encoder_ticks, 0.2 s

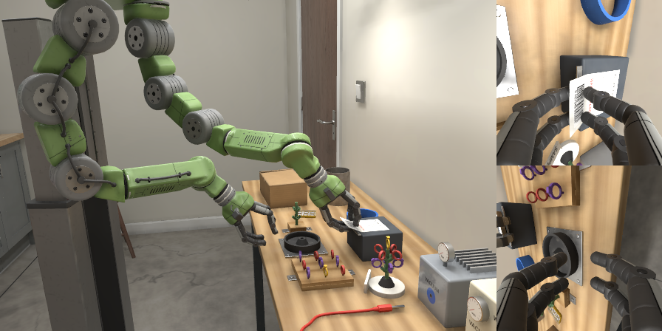R joints -40 -34 33 88 140 59 22, 428 -6 861, 65 15 -74, -72 -16 -67, 28, tips 19 -22 147, 18 22 146, -18 22 146, -18 -22 146. L joints -28 16 27 45 136 73 26, 653 -1 891, 55 12 -83, 81 17 56, 8, tips 19 12 146, 18 -13 146, -18 -13 146, -18 10 147. Torso joints 825. Base. Camera 506 -1031 1315, -11 96 -24, 99 10 -5
1588,1658,2418,3050,3643,2716,2294,28,19,-22,147,18,22,146,-18,22,146,-18,-22,146,1732,2227,2354,2556,3592,2874,2346,8,19,12,146,18,-13,146,-18,-13,146,-18,10,147,825,0,0,2048

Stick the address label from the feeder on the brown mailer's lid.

1588,1658,2418,3050,3643,2715,2294,28,19,-22,147,18,21,146,-18,21,147,-18,-23,146,1731,2222,2359,2560,3590,2880,2343,1,19,8,146,18,-8,146,-18,-8,146,-18,5,147,825,0,0,2048
